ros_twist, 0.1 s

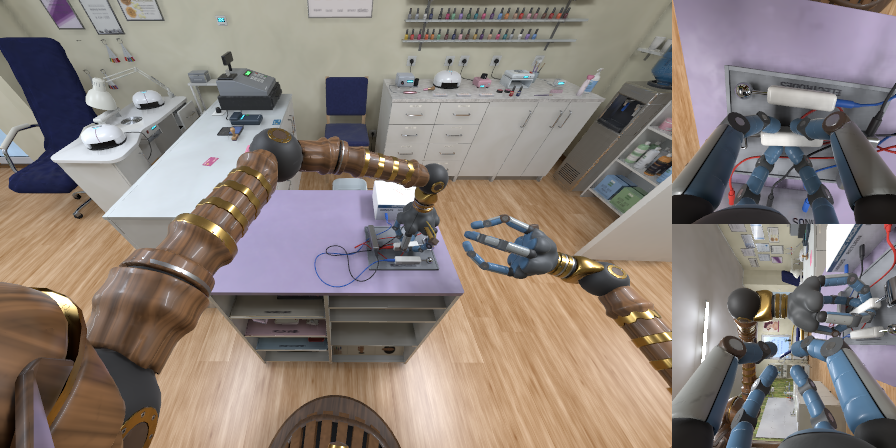R 588 -280 221, 29 96 3, -66 22 -72, 34, tips 0 -27 179, 27 0 179, 0 27 179, -27 0 179. L 688 -154 39, 0 0 -100, -89 46 0, 27, tips 0 26 177, 24 3 177, -5 -21 176, -21 -5 176. Base. Camera 116 10 703, 68 12 -72, 17 -98 0

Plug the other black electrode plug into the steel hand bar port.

right_twist: {linear: {x: 0.000, y: 0.000, z: 0.000}, angular: {x: 0.00, y: 0.00, z: 0.00}}
right_gripper: {position: 0.034}
right_thumb: {thumb_x: 0.000, thumb_y: 0.000, thumb_z: 0.000}
right_index: {index_x: 0.000, index_y: 0.000, index_z: 0.000}
right_middle: {middle_x: 0.000, middle_y: 0.000, middle_z: 0.000}
right_ring: {ring_x: 0.000, ring_y: 0.000, ring_z: 0.000}
left_twist: {linear: {x: 0.002, y: 0.004, z: 0.008}, angular: {x: 0.00, y: 0.00, z: -0.37}}
left_gripper: {position: 0.012}
left_thumb: {thumb_x: 0.000, thumb_y: 0.000, thumb_z: 0.000}
left_index: {index_x: 0.000, index_y: 0.000, index_z: 0.000}
left_middle: {middle_x: 0.015, middle_y: -0.005, middle_z: 0.000}
left_ring: {ring_x: 0.000, ring_y: 0.000, ring_z: 0.000}
cmd_vel: {linear: {x: 0.000, y: 0.000}, angular: {z: 0.00}}
